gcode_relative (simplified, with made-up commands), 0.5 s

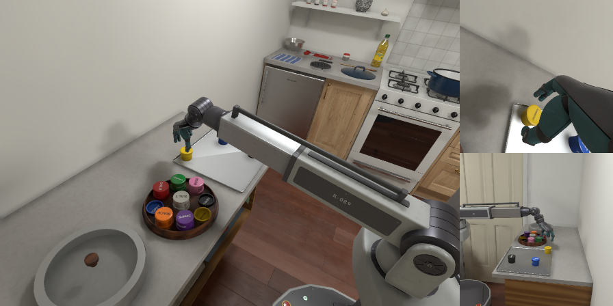R 758 -392 967, 0 1 -100, 71 -71 -1, 64, tips 15 8 122, 23 88 123, 6 87 123, -9 32 79, -18 32 70. Camera 508 419 1565, 5 -80 -60, -99 -13 9

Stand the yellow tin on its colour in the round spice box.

G91 G1 X-3.4 Y-34.7 Z-29.2 A0.0 B0.0 C0.0 S64.7
